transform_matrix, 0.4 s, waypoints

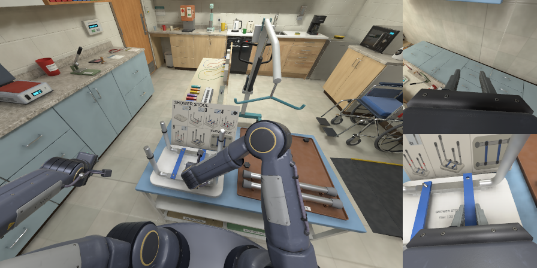R 450 91 75, 70 -2 -71, -3 -100 0, 24. L 271 518 220, 45 45 -77, -88 7 -47, 45. Base. Camera 51 16 728, 69 12 -71, 18 -98 0
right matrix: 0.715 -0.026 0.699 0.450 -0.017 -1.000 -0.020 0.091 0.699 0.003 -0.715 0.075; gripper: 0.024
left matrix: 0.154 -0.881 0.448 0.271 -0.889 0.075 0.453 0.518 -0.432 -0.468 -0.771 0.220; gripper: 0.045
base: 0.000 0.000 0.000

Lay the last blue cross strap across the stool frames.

right matrix: 0.713 -0.026 0.700 0.450 -0.017 -1.000 -0.020 0.090 0.701 0.003 -0.713 0.057; gripper: 0.000
left matrix: 0.154 -0.881 0.448 0.271 -0.888 0.075 0.453 0.519 -0.433 -0.468 -0.771 0.220
